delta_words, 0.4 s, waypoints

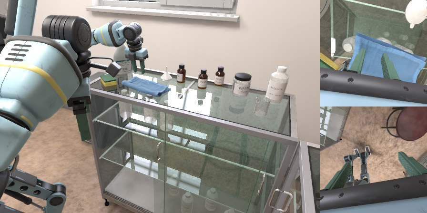R -184 305 456, 0 100 1, 28 1 -96, 110. L -110 423 1107, 10 99 14, 87 -2 -49, 38. Camera 1453, 0 50 86, 100 0 0

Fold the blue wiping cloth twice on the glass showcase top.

R right 0 L right 124 down 14 near 90 tipnear 4 ccw 19 tipright 7
